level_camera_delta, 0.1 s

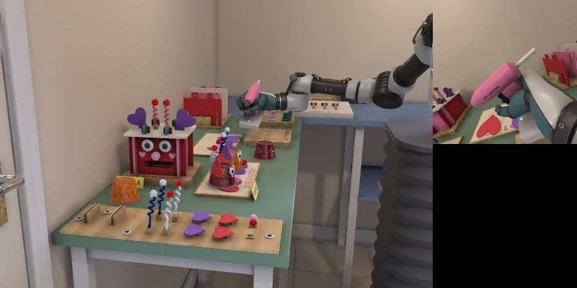R 83 304 1574, -69 32 -65, -72 -35 60, 2, tips 15 17 125, 19 33 100, 6 36 103, -8 23 73, -18 33 96. Base. Camera 434, 0 27 96, 100 0 0

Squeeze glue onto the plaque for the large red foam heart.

R531500514470502498499t500502500i500500500m500500500r500501492l501500500 B500500500
